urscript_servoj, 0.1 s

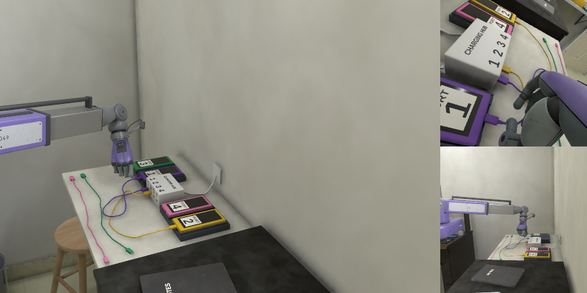R joints -32 81 197 -26 -99 139, 638 258 42, 16 7 -98, -25 -96 -11, 3, tips 17 32 104, 18 63 105, 6 36 87, -9 32 78, -18 32 70. Torso joints 704. Base. Camera 263 -1152 781, 42 82 -39, 89 -45 3
servoj([-0.5557, 1.4169, 0.197, -0.4527, -1.7289, 2.4342])
rq_move(247)
set_thumb([0.017, 0.032, 0.104])
set_index([0.018, 0.063, 0.105])
set_middle([0.006, 0.036, 0.087])
set_ring([-0.009, 0.032, 0.078])
set_little([-0.018, 0.032, 0.070])
set_torso([0.704])
set_base([0.000, 0.000, 0.0000])

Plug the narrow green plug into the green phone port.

servoj([-0.5049, 1.4270, 0.176, -0.4204, -1.7925, 2.5015])
rq_move(255)
set_thumb([0.017, 0.033, 0.104])
set_index([0.018, 0.062, 0.105])
set_middle([0.006, 0.037, 0.087])
set_ring([-0.009, 0.032, 0.077])
set_little([-0.018, 0.033, 0.071])
set_base([0.000, 0.000, 0.0001])
